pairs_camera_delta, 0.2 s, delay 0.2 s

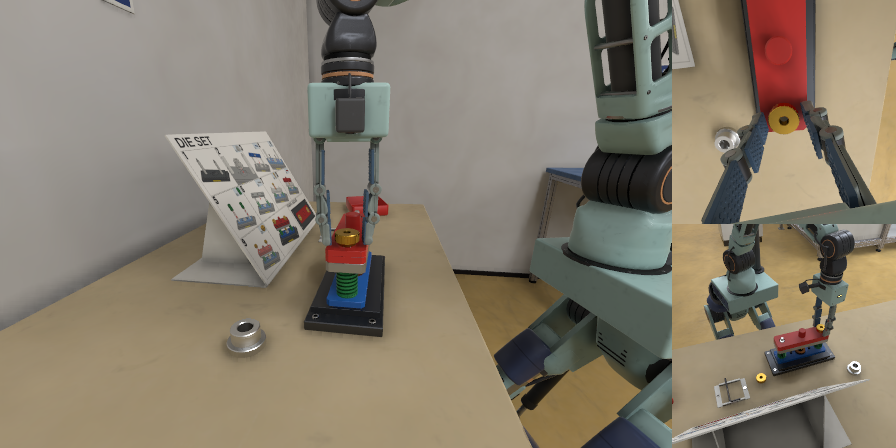R 15 5 421, 1 95 30, 100 -2 3, 43. Base. Camera 272, -1 -95 -30

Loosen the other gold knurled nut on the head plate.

position x=+0 y=+0 z=+1 rotation rx=+0.5 ry=+45.6 rz=+14.5 grip=-40
